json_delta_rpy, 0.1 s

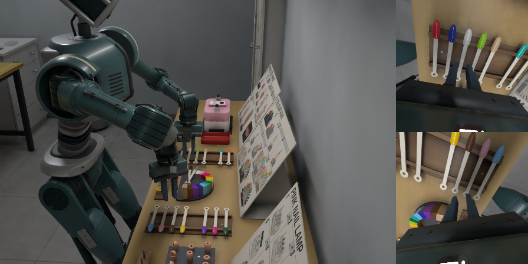R 295 -145 62, 1 0 -100, -84 -54 -1, 20. L 319 207 42, 0 1 -100, 100 -1 0, 20. Base. Camera 486 -1242 781, -8 91 -41, 100 8 -1

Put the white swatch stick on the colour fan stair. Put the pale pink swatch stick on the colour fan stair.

{"right": {"position": {"x": -2.9, "y": -12.7, "z": -5.5}, "rotation": {"roll": 0.0, "pitch": 0.0, "yaw": -8.6}}}
